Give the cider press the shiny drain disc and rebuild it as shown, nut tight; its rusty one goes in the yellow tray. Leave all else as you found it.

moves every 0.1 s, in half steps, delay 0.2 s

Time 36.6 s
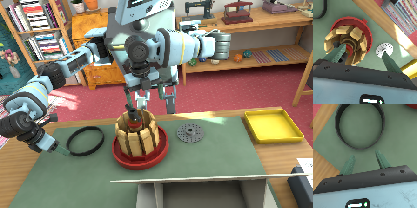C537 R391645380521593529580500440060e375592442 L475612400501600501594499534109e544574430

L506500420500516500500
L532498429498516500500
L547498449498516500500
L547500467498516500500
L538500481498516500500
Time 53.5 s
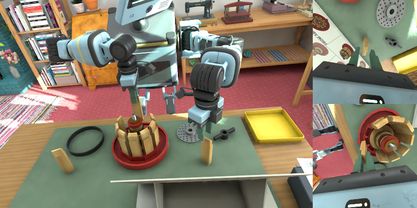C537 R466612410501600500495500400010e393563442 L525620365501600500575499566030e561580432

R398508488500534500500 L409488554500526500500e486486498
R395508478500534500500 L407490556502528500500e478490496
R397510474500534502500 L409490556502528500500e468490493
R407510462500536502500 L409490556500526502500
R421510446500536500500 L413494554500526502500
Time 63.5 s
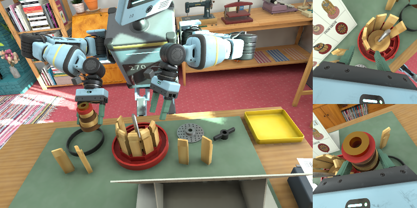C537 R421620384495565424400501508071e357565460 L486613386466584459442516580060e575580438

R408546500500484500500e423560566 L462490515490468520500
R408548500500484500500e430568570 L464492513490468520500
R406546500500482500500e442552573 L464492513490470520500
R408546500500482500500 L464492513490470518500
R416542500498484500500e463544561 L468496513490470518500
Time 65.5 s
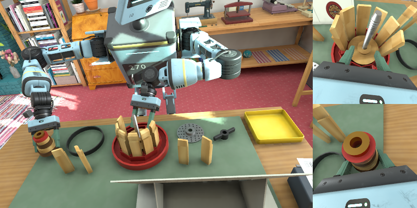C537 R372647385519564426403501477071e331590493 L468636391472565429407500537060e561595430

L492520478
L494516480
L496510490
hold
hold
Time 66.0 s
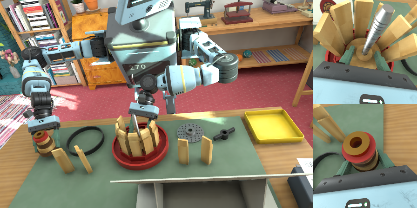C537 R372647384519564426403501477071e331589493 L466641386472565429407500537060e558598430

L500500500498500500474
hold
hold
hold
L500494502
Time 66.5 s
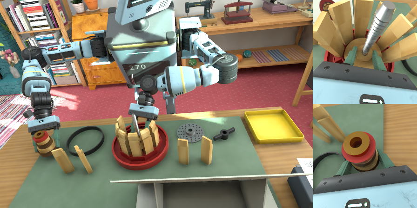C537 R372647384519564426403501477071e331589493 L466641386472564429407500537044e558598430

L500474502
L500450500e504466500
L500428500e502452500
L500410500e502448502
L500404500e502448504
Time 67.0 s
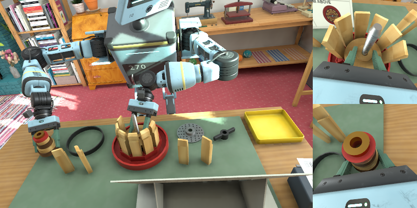C537 R372647384519564426403501477071e331590493 L466632386472564429407500537044e558592430

L500404500e500446506
L500410500
L498414500
L488436502500502500500
L470454507500506500500
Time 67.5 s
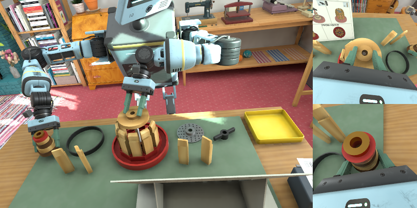C537 R372647384519564426403501477071e331589493 L466607386472565429407500537044e558578431

L442474511500514500500
L414492516500522500500e446496489
L398512520500526502500e436506487
L398528522500526502500e438512489
L404544520498526500500
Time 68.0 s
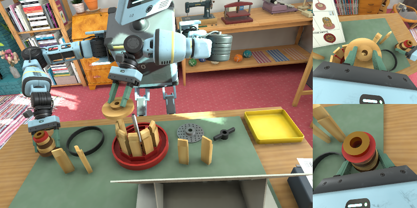C537 R372647384519565426403501477071e331590493 L447601389461565435414500551044e546576429

L410554518498524500500
L416562518500522502500
L422572518500520500500
L428578516500518500500
L430580516500518500500e452544503
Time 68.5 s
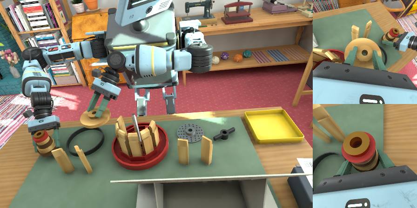C537 R372647384518564426403501477071e331590493 L423617395448565444427500569044e529585427

L432580515500518500500e450544505
L436576515500518502500e452544507
L450564513500514502500
L464538509498510500500
L482522504
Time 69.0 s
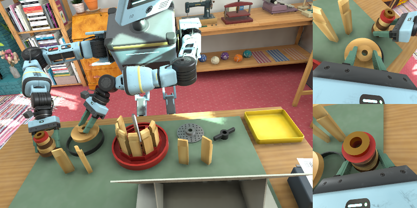C537 R372646384519564426403501477071e331590493 L405637399439564454439500579044e516597429

L496506500
hold
hold
L502510502
L500524502
L500532500
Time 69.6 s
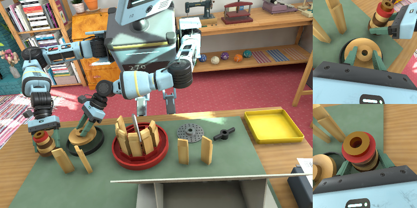C537 R372647384519564426403501477071e331590493 L403640400439565455441500581044e514599430

L500534502
L502528502
L502522502
L502516500
L500512500500500500516
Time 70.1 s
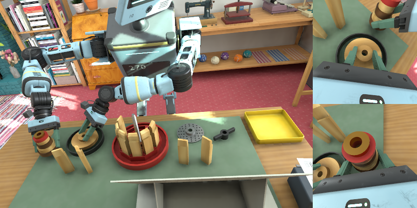C537 R372647384519564426403501477071e331590493 L403649400439565455441500580044e514605430

L500506500
hold
hold
L500500500
L500482500
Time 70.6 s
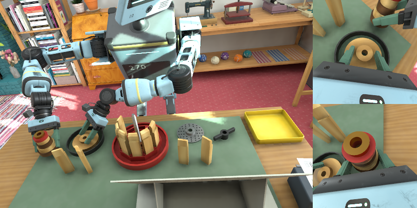C537 R372647385519564426403501477071e331590493 L403650400438564455441500580060e514606431

L502460502500500500496e504470496
L516450506500496500500
L536450507500492500500
L560448511500486500500
L578446514500482500500
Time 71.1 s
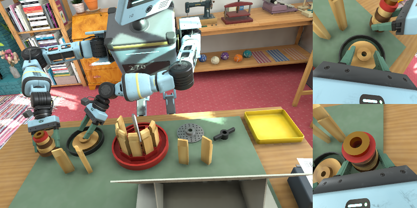C537 R372647385519564426403501477071e331590493 L407641401440564453438500579056e517599429

L586444518500480500500e566462491
L586444518500478500500e564460495
L588444520500478498500e562462499
L590444520500478500500e560462503
L592454518500478500500e562470505
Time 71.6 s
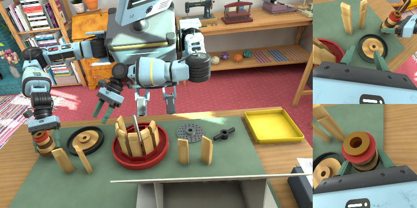C537 R372646384519564426403501476071e331590493 L430625405450564442425500566056e534590427

L592464516502476500500e558476507
L588482502502478498500e558486509
L584492484500480498500e556494511
L579502460500480500500e558498513
L573512444502480500500
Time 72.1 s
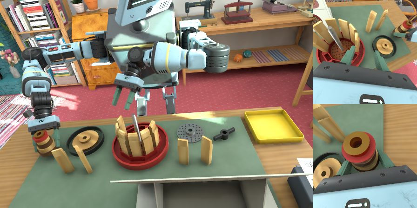C537 R372646384519564426403501477071e331590493 L454617406462564433413500549056e551585429

L557528445500484500500
L541552459500490500500
L525576473500494500500
L514590488e508548502
L506578496500498500500
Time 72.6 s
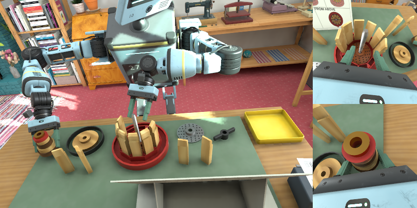C537 R372647384519564426403501477071e331590493 L468628393471564429407500538056e561592431

L502554500
L500528502
L500508500
hold
hold
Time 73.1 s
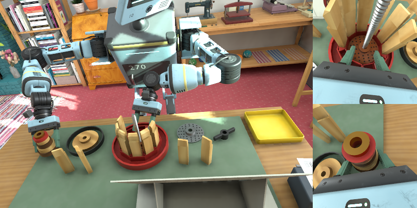C537 R372647384519564426403501477071e331590493 L469641393472564429407500537056e562599431

L496508492
L494516482
L492520478
L491520476
L492520478
L494516482
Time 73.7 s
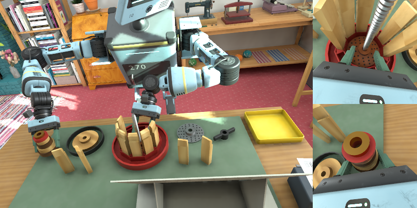C537 R372647384519564426403501477071e331590493 L467645389472565429407500537056e559602430

L496510490
hold
hold
L502498500500500500471
hold
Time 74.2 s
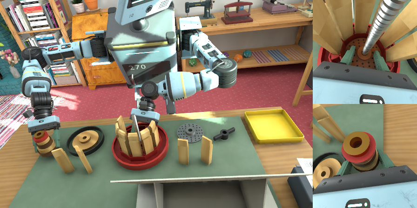C537 R372647384519564426403501477071e331590493 L466648386472565429407500537056e558603430

hold
hold
L500496500
L500476500e496478496
L500450500
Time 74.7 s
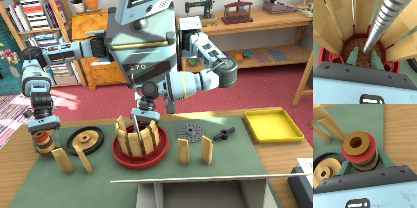C537 R372647384519564426403501477071e331590493 L466648386472565429407500537037e558603430

L498424502
L498406502498500500500
L500402502e502442502
L500402500e502440504
L500402500e498446504
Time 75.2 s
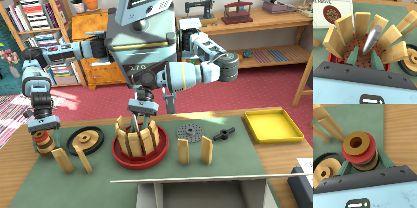C537 R372647384519564426403501477071e331590493 L466630386472565429407500537037e559591430

L500408500e496452504
L502420502e498458508
L510436502e504466508
L536460505e530484513
L566478507e561496523
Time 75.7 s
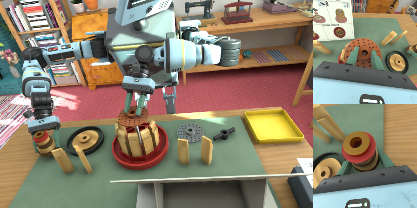C537 R372647384519564426403501477071e331590493 L466606386472565429407500537037e559578431

L590494510e583504534
L600506512
L602520514
L600526512
L600532512e587526564
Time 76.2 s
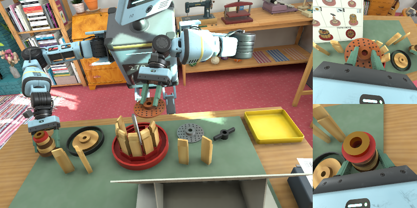C537 R372647384519564426403501477071e331590493 L487604388472564429407500537037e581581441

L600532512e582524572
L600532514e576526578
L600532514e570524584
L600532514
L600532512
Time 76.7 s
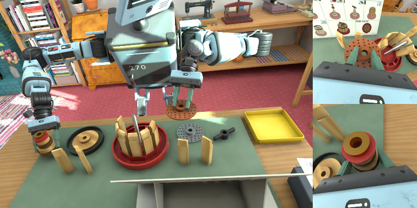C537 R372646384519564426403501476071e331590493 L515613390472564429407500537037e604589461

L600532512
L600530512
L600530514
L600532514
L600532512
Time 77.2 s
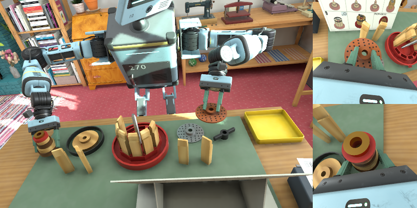C537 R372647384519564426403501477071e331590493 L543622393472564429407500537037e616594487

L600532512
L600532514
L600532514
L600532512e503504548
L600530512e503506542
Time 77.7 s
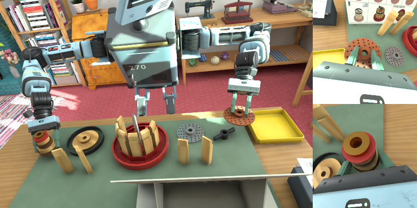C537 R372647384519564426403501477071e331590493 L571631396471565429407500537037e620594506

L598530512e499504532
L594528512e501502524
L576526512
L554514507
L526510503
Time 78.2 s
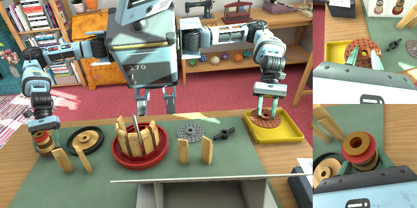C537 R372647384519564426403501477071e331590493 L597640398471565429407500537037e620595514

L508502502
hold
hold
hold
L498512502
L498526502
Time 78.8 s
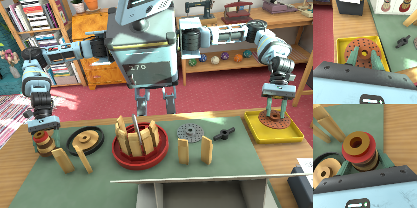C537 R372647384519564426403501477071e331590493 L602642399471565429407500537037e620595515

L500536504
L500540504
L500534502
L500524502
L500516502
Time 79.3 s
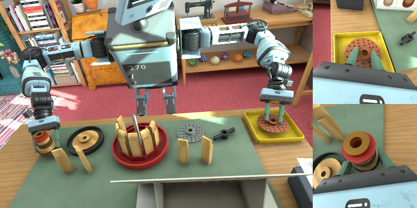C537 R372647384519564426403501477071e331590493 L602651400471565429407500538037e620595513

L500514502502500500519
L500508502
hold
hold
L500498500
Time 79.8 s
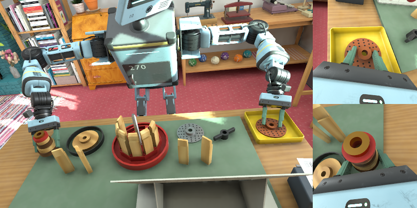C537 R372647384519564426403501477071e331590493 L602654400471565430407500537056e620595512

L500480500
L500460500
L496458502
L488466500500502500500
L462478499500510500500
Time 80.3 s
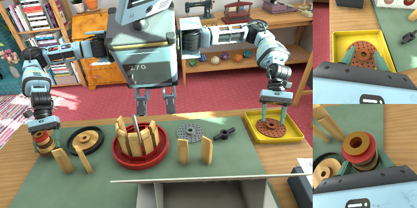C537 R372647384519564426403501477071e331590493 L602648400471565430407500537056e620595514

L432486497500520500500
L410492496500526500500
L400492496498528500500
L394492498500530500500
L392492500500530500500
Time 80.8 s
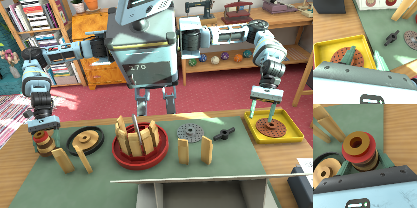C537 R372647384519564426403501477071e331590493 L583644399459565436416500554056e620594510

L392492498500530500500
L394494498500530502500
L396494498500530502500
L396498500500530500500
L396502500500530500500e486502430
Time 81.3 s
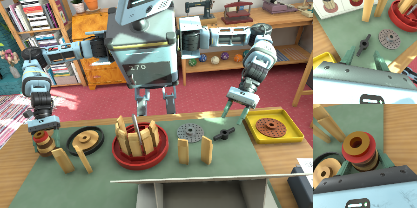C537 R372647384518564426403501477071e331590493 L553642400442565450434500575056e618596496

L394504500500530500500e482496426
L396506500500528500500
L402510500500528500500
L424508500500522502500
L448506501500516502500
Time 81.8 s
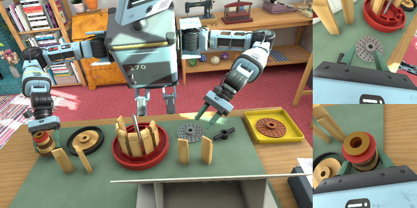C537 R372647384519564426403501477071e331590493 L524643400431565468458500591056e612597476

L474502501
hold
L500500502
hold
L500502500
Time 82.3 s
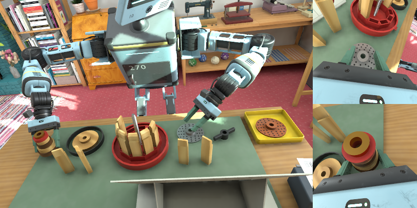C537 R372647384519564426403501477071e331590493 L517644400429565473464500593056e610598471

L500516500
L502530500
L502536500
L500534500
L500520500
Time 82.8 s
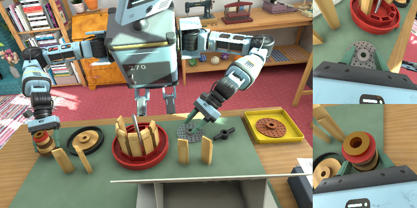C537 R372647384519564426403501477071e331590493 L517650400428565473464499593056e609599470

hold
hold
L500500500500500500471
hold
hold
hold
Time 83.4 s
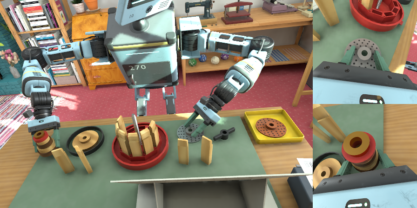C537 R372647384519564426403501477071e331590493 L517652400428565473464499593044e609600470

L500496502
L496476500500498500500
L486448500500494500500
L468424499498488500500e496466490
L454410499498482500500
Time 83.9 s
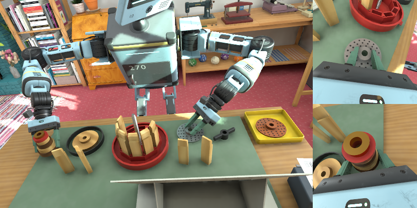C537 R372647384519564426403501477071e331590493 L516649400429565472463499593037e609599470

L444406499500476500500
L438410499500474502500
L436410499500472502500
L438412499500472502500e457450451
L444422499500476502500
